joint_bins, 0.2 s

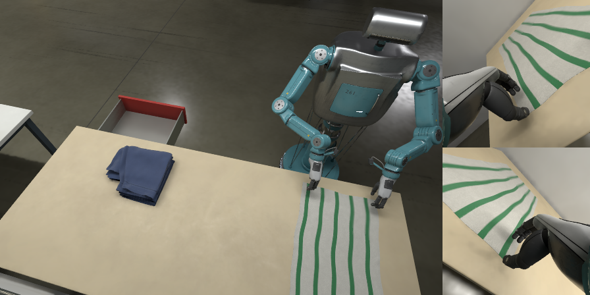R joints 47 27 -53 93 20 -73 49, 558 -149 864, 0 0 -100, 100 1 0, 44, tips 16 17 124, 21 76 126, 4 76 126. L joints 47 24 -51 89 18 -74 48, 571 143 865, 0 0 -100, -100 -1 0, 43, tips 15 -18 124, 21 -76 125, 4 -76 125. Torso joints 338. Base. Camera 1261 -431 1951, -58 -15 -80, -26 97 1

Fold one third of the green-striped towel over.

125 127 127 124 125 133 128 118 128 128 128 128 128 128 128 128 128 126 127 127 124 126 133 128 115 128 128 128 128 128 128 128 128 128 128 128 128 128
